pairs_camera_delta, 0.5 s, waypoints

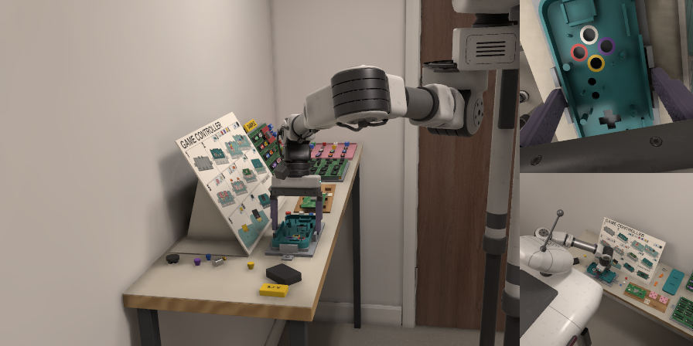R 87 126 1289, 0 100 5, -97 -1 25, 93. Base. Camera 483, -6 -97 -25

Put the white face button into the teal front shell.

position x=-1 y=-16 z=-4 rotation rx=-0.2 ry=+0.3 rz=+0.1 grip=-1 | base forward=+0 left=+0 turn_left=+0.0
